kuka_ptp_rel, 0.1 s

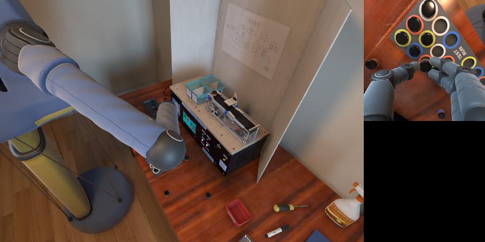R joints 52 66 -92 120 -64 -31 9, 459 -388 62, 0 -1 -100, -61 80 -1, 19, tips 0 -21 176, 15 20 178, -15 21 177. Torso joints 898. Base. Camera 92 -1060 1077, 43 56 -71, 80 -60 1

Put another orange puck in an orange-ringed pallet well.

PTP_REL {A1 -0.09, A2 0.11, A3 0.00, A4 0.05, A5 0.31, A6 -0.01, A7 -0.46}
GRIP(3.8)
